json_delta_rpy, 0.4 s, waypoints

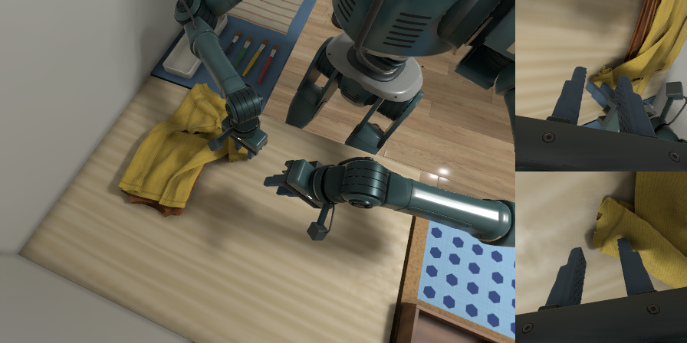R 405 -99 28, 0 -2 -100, 8 -100 2, 34. L 463 55 147, 22 -60 -77, 28 -72 64, 31. Base. Camera 631 146 684, -29 -25 -93, -68 74 1

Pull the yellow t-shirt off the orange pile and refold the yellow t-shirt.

{"right": {"position": {"x": -0.8, "y": 0.0, "z": -9.3}}, "left": {"position": {"x": 0.2, "y": -0.1, "z": -0.1}}, "base": {"forward": -0.1, "left": 0.0, "turn_left": 0.0}}
